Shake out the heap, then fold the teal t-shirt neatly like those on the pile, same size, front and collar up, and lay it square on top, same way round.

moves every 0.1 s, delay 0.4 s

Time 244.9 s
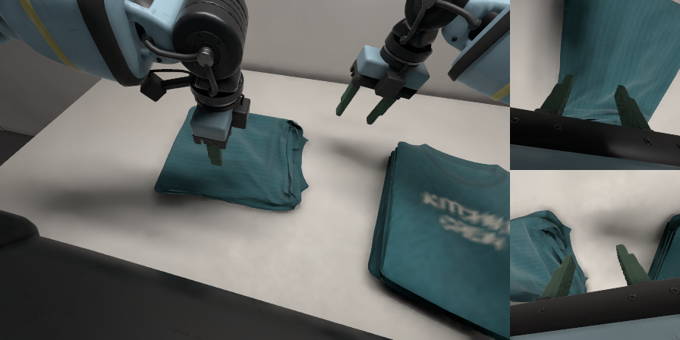C555 R551580341483598506597518484060e599540272 L482580318489598515517487598060e410518307 E514554

R488504507 L513504494502483498500
R487504506 L514504495502483498500
R487504506 L515504495502483498500
R486504506 L515504495502483497500
R486504505 L516504495502483497500
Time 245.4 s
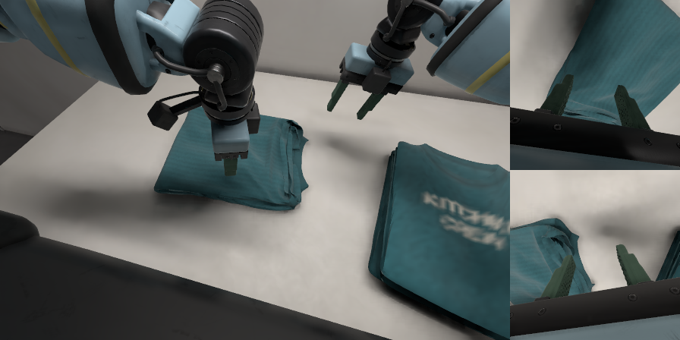C555 R547582347483598507597518484060e593540275 L486582313489598515481483597060e414516307 E514554

R486504505 L516504495502483498500e519496501
R486504506 L516504495502483498500
R486504506501500499500 L516503495502483497500
R486504506 L515504495502483497500
R486504506 L515504495503483498500
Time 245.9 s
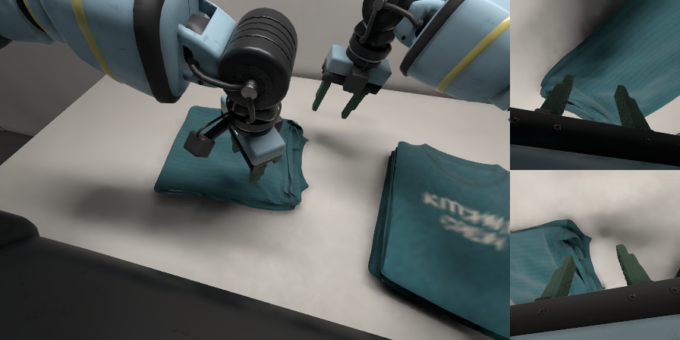C555 R540584349483598507597518484060e586540278 L493584311489598516453481586060e424516309 E514554

R486504506 L516504495503483498500
R486504505 L516504495502483497500
R486504505 L515504496502483497500
R486504506 L515504495502483497500
R486504506 L516504495502483497500
